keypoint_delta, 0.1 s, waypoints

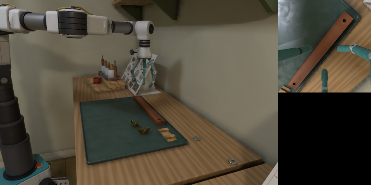R 27 290 996, -1 100 0, 90 1 44, 64, tips 0 -38 199, 33 19 199, -33 19 200. Base. Camera 426, 0 32 95, 100 -1 0

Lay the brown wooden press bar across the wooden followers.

R526566455491500508508500492t500500500i500500500m500500500 B500499500
